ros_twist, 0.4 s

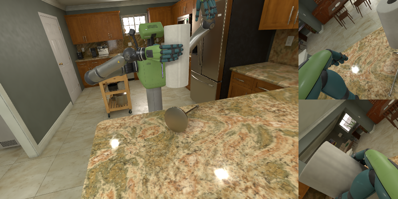R 577 -10 1409, -11 99 3, 99 11 0, 93, tips 15 -6 124, 21 103 125, 4 102 126, -13 102 122, -28 105 101. L 395 239 1523, 0 0 -100, -100 -6 0, 96, tips 15 12 123, 21 -106 124, 4 -106 125, -13 -107 122, -28 -104 102. Camera 1229 -269 1483, -89 15 -44, 22 97 -10

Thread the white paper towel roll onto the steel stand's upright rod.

right_twist: {linear: {x: 0.165, y: -0.110, z: 0.131}, angular: {x: 0.02, y: 0.00, z: -0.30}}
right_gripper: {position: 0.078}
right_thumb: {thumb_x: 0.000, thumb_y: 0.000, thumb_z: 0.000}
right_index: {index_x: 0.000, index_y: 0.000, index_z: 0.000}
right_middle: {middle_x: 0.000, middle_y: 0.000, middle_z: 0.000}
right_ring: {ring_x: 0.000, ring_y: 0.000, ring_z: 0.000}
right_little: {little_x: 0.000, little_y: 0.000, little_z: 0.000}
left_twist: {linear: {x: 0.000, y: 0.000, z: 0.000}, angular: {x: 0.00, y: 0.00, z: 0.00}}
left_gripper: {position: 0.096}
left_thumb: {thumb_x: 0.000, thumb_y: 0.000, thumb_z: 0.000}
left_index: {index_x: 0.000, index_y: 0.000, index_z: 0.000}
left_middle: {middle_x: 0.000, middle_y: 0.000, middle_z: 0.000}
left_ring: {ring_x: 0.000, ring_y: 0.000, ring_z: 0.000}
left_little: {little_x: 0.000, little_y: 0.000, little_z: 0.000}
